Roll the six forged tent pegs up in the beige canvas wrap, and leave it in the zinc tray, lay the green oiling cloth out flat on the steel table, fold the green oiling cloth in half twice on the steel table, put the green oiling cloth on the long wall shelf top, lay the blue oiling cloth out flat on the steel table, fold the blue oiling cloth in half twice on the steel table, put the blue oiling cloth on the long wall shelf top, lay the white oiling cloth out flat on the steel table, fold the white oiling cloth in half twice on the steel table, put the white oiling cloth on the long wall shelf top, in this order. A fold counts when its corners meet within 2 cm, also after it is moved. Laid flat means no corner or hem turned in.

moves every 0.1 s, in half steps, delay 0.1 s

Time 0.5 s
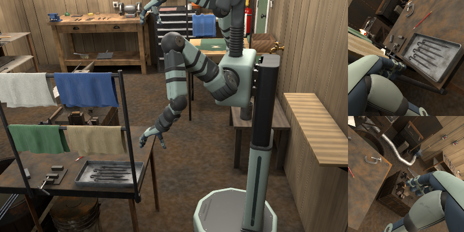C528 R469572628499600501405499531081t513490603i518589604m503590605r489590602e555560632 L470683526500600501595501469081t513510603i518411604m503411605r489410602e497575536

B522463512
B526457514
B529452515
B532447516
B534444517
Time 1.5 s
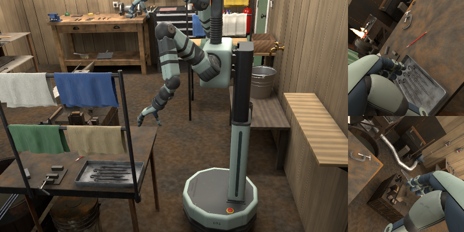C528 R447573679499600500402499519081t513490603i518589604m503590605r489590602e532560694 L462683578500600501598500481081t513510603i518411604m503411605r489410602e487575591

B534443518
B532446517
B530451515
B527456514
B523462512
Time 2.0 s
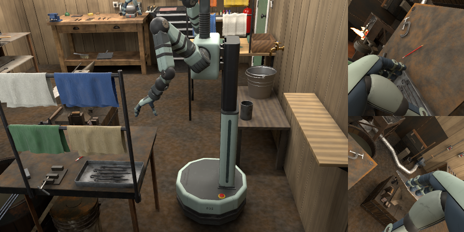C528 R435573701499600500401499513081t513490603i518589604m503590605r489590602e521560718 L455683601500600501599500487081t513510603i518411604m503411605r489410602e481575613

B519468510
B515475508
B511482506
B506489504
B503495502
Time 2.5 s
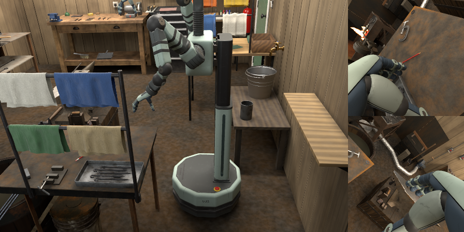C528 R428573713499600500401499510081t513490603i518589604m503590605r489590602e512560735 L451683613500600501600500490081t513510603i518411604m503411605r489410602e476575628

B506494503
B513488508
B521479513
B529472517
B536465521
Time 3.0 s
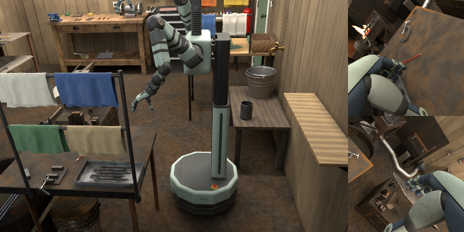C528 R423572714499600501400499507081t513490603i518589604m503590605r489590602e506560740 L449684616499600501600501493081t513510603i518411604m503411605r489410602e473575632

B541460524
B545457527
B547455528
B549454529
B549453530
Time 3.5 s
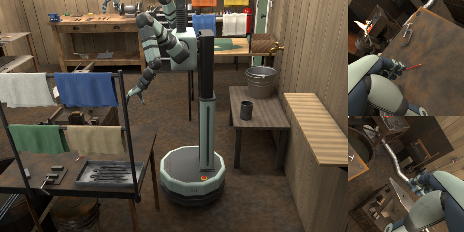C528 R398573729499600500400499497081t513490603i518589604m503590605r489590602e477560763 L434684634499600501600501504081t513510603i518411604m503411605r489410602e456575653

B547455529
B544457526
B540462523
B534467521
B528473517
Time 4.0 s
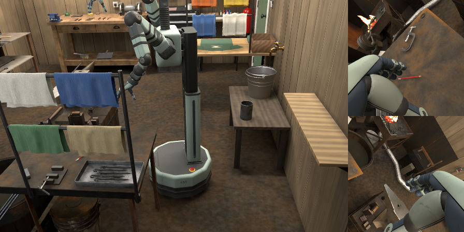C528 R374573739500600500401499487081t513490603i518589604m503590605r489590602e451560780 L420683648500600500599500513081t513510603i518411604m503411605r489410602e440575668

B521480513
B513487508
hold
hold
hold
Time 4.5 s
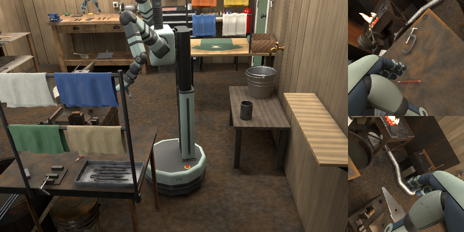C528 R368573741499600500401499485081t513490603i518589604m503590605r489590602e444560784 L416683651499600501599500516081t513510603i518411604m503411605r489410602e436575672

hold
hold
hold
hold
hold
